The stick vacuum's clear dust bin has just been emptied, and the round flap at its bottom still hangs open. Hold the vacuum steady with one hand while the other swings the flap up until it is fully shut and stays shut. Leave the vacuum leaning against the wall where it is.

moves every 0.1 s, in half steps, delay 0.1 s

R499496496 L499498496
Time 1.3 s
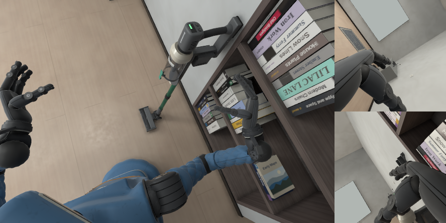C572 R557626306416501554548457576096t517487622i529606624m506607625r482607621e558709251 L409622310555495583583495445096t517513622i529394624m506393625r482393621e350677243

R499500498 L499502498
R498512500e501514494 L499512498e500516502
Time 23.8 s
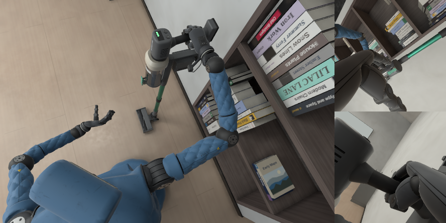C572 R535661391466571561479431569001t516536620i524554623m506553621r487553619e576677279 L420763332532482593409520536096t517513622i529394623m506393625r482393621e345725248

R577508530497500503500
R571502529497500503500
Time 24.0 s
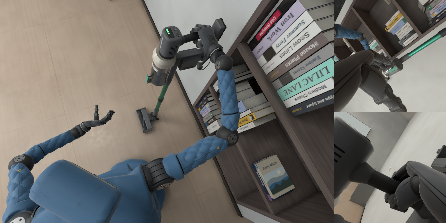C572 R544663395465571561481431570001t516536620i524554623m506553621r487553619e575675280 L420763332532482593409520536096t517513622i529394623m506393625r482393621e345725248

R560494524499500504500
R549486518499500504500
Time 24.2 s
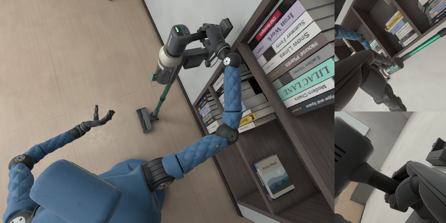C572 R554665400463572559483432571001t516535620i524554622m506553621r487553619e573672282 L420763332532482593409520535096t517513622i529394623m506393625r482393621e345725248

R538482511
R527482508502500500500t504522492i499484493r500499500
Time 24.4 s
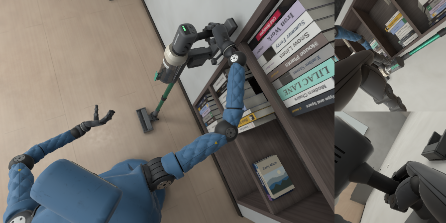C572 R558665402462572558483433572002t516533621i524552622m506553621r487553619e571670285 L420763332532483593409520535096t517513622i529394623m506393625r482393621e344725248

R516480502
R509478496502500500500t505526490i499487495
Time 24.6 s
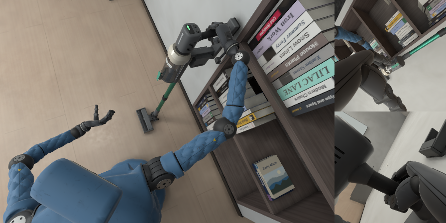C572 R561666403462571559484432572003t516533621i524552622m506553621r487553619e570669286 L420763332532482593409520535096t517513622i529394623m506393625r482393621e344725248

R504476491
R500478490500500500500
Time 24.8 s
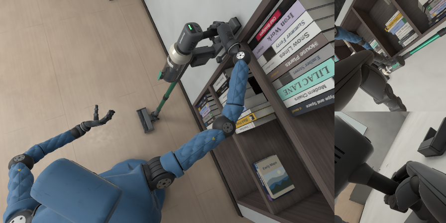C572 R562665404461571559484432571003t516533621i524553623m506553621r487553619e570669287 L420763332532482593409520535096t517513622i529394623m506393625r482393621e344725248

hold
hold
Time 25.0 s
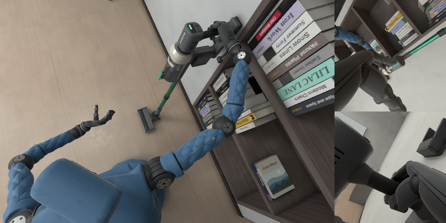C572 R562665404461570559484431571003t516533621i524553623m506553621r487553619e570669287 L420763332532482593409520536096t517513622i529394623m506393625r482393621e344725248

hold
hold
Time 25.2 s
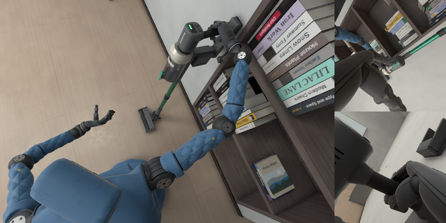C572 R562665404461570559484431571003t516533621i524553623m506553621r487553619e570669287 L420763332532482593409520536096t517513622i529394623m506393625r482393621e344725248

L499498498
hold
hold
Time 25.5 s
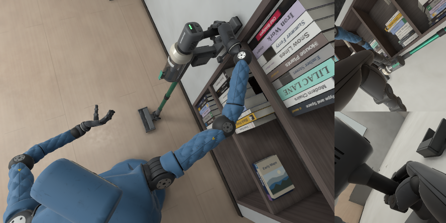C572 R562665404461570559484431571003t516533621i524553623m506553621r487553619e570669287 L420763332532482593409520536096t517513622i529394623m506393625r482393621e344725248

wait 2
R497492493t502513496i499492497
Rt500499500i500499500r500499500
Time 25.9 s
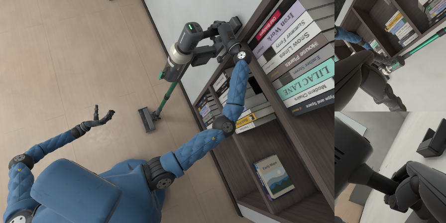C572 R562665404461570560484431571005t515532621i524553623m506553621r487553619e570669287 L420763332532482593409520536096t517513622i529394623m506393625r482393621e344725248

R498492491500500498500i500501500m500501500r500501500
Rt501500500i500502500m500502500r500502500
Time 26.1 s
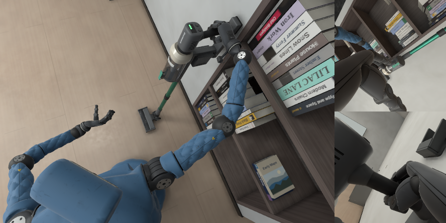C572 R562664404461570560484430570009t515528622i524554624m506553621r487553619e570669287 L420763332532482593409520536096t517513622i529394623m506393625r482393621e345725248

Rt501502499i500502500m500503500r500503500
Rt501501499i500503500m500504500r500503500
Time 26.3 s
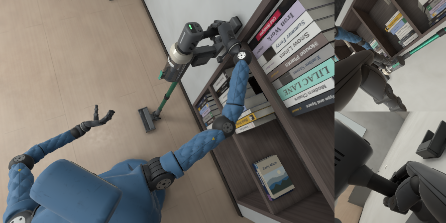C572 R562664404461570560484430570011t515527622i524555624m506554621r487555620e570669287 L420763332532482593409520536096t517513622i529394623m506393625r482393621e345725248

Rt502493500i501514500m500513502r499512501
Rt502485501i502520501m500519503r498519501
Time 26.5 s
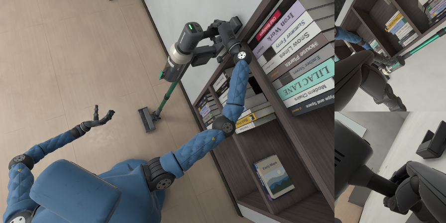C572 R562664403461570560484431570017t515526621i525559624m506559621r486559620e569669287 L420763332532482593409520536096t517513622i529394623m506393625r482393621e345725248

Rt502477501i502522501m500517503r498520501
Rt501487502m500515502r499512501
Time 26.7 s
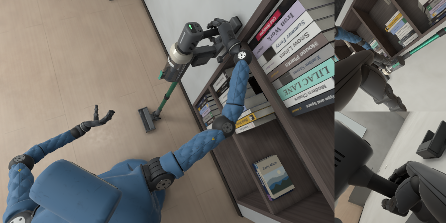C572 R562664403461570560484431570043t517514623i526574624m506572624r485573621e569669287 L420763332532482593409520536096t517513622i529394623m506393625r482393621e345726248

Rt500497501i501507500m500510501r499509500
hold
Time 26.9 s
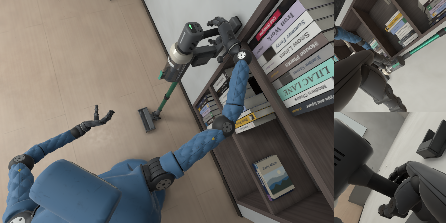C572 R562664404462570560484431571055t517509624i527581625m506581625r484580621e569669287 L420763332532482593409520536096t517513622i529394623m506393625r482393621e345726248

R500492492t500498500i501506500m500508500r499509500
R506482485
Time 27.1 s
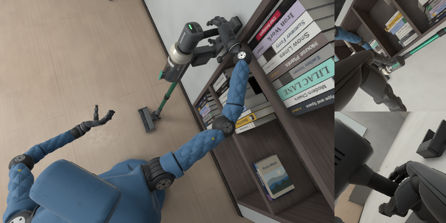C572 R562664403462570560484431571059t517508624i527584625m506585625r484584621e569669287 L420763332532482593409520536096t517513622i529394623m506393625r482393621e345726248

R513466470
R524448452t500494500i501507500m500507500r499507500
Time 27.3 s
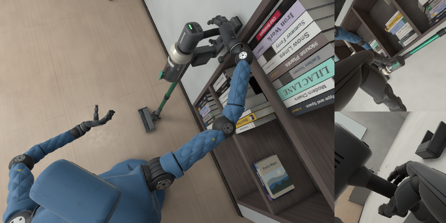C572 R564661401462570560484431571064t517507624i527586625m506587625r484587621e570669286 L420763332532482593409520536096t517513622i529394623m506393625r482393621e345726248

R533432440t500496500i500505500m500504500r500504500
R538424433t500491500i501509500m500508500r499508500
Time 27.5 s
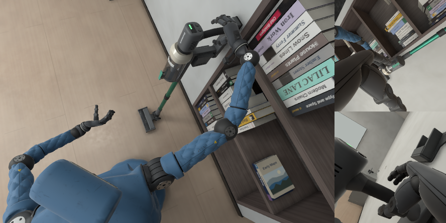C572 R567654395462570560484431571071t517503624i528591625m506591625r483591621e572668283 L420763332532482593409520536096t517513622i529394623m506393625r482393621e345726248

R535426436
R529438445
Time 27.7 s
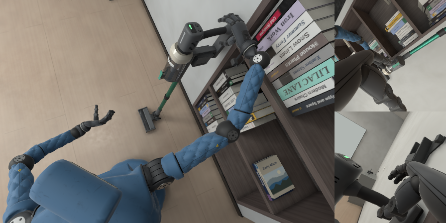C572 R572647388462570560484431571081t517498624i528595625m506595625r483595621e573666281 L420763332532482593409520536096t517513622i529394623m506393625r482393621e345725248

R517456463t500499500i500501500
R507478481
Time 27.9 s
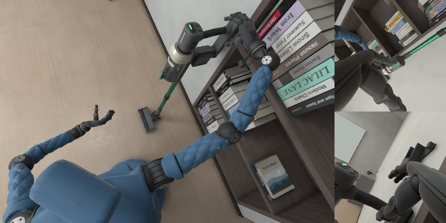C572 R574641384462570560484431571083t517497624i528596625m506596625r483596621e573665280 L420763332532482593409520536096t517513622i529394623m506393625r482393621e345726248

hold
hold
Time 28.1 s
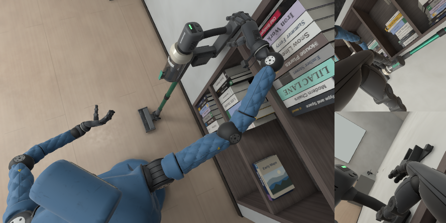C572 R574641384462570560484431571083t517497624i528596625m506596625r483596621e573664280 L420763332532482593409520536096t517513622i529394623m506393625r482393621e345726248

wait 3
R497498495
hold
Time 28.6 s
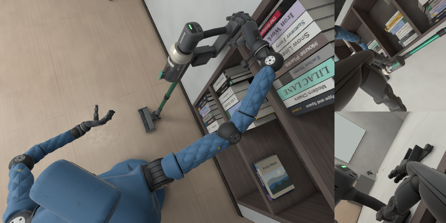C572 R574642384462570560484431571083t517497624i528596625m506596625r483596621e573664280 L420763332532482593409520536096t517513622i529394623m506393625r482393621e345726248

hold
hold
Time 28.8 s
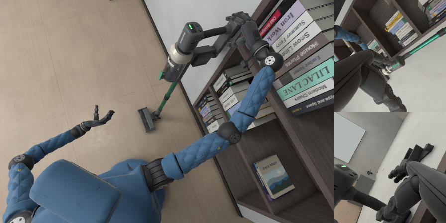C572 R574642384462570560484431571083t517497624i528596625m506596625r483596621e573665280 L420763332532482593409520536096t517513622i529394623m506393625r482393621e345726248

hold
hold
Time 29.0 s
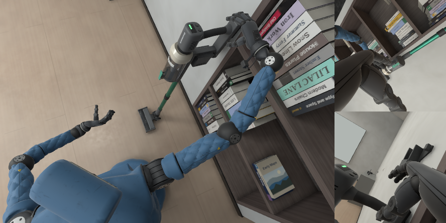C572 R574642384462570560484431571083t517497624i528596625m506596625r483596621e573665280 L420763332532482593409520536096t517513622i529394623m506393625r482393621e345725248

hold
hold
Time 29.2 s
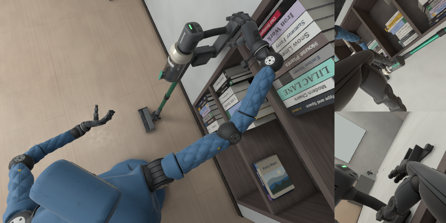C572 R574642384462570560484431571083t517497624i528596625m506596625r483596621e573665280 L420763332532482593409520536096t517513622i529394623m506393625r482393621e345725248

hold
hold
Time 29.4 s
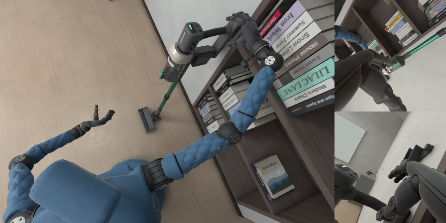C572 R574642384462570560484431571083t517497624i528596625m506596625r483596621e573665280 L420763332532482593409520535096t517513622i529394623m506393625r482393621e345725248

done
